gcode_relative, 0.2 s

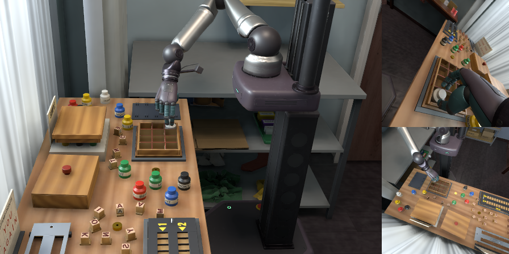R 383 40 866, 0 1 -100, 20 98 1, 32, tips 14 23 124, 24 70 126, 6 70 125, -10 40 63, -22 39 58. Base. Camera 465 1538 1693, -9 -86 -50, -100 8 5

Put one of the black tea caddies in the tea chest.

G91 G1 X-3.7 Y36.5 Z13.0 A0.1 B0.0 C-0.3 S31.3
M100 (ring) 0.1 -0.2 1.4
M100 (little) 0.2 0.4 1.0
